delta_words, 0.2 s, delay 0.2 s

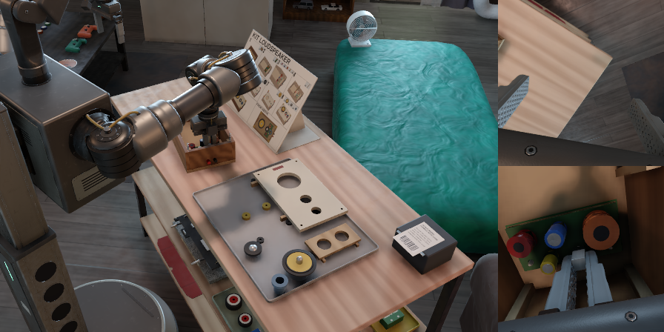R -124 1046 1358, 0 100 0, 93 0 36, 12. L -475 789 1660, 0 100 0, -74 0 68, 110. Base. Camera 1892, 0 64 77, 100 -1 0

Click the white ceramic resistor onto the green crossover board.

R down 18 tipaway 0 close 12 L right 0 B500500500
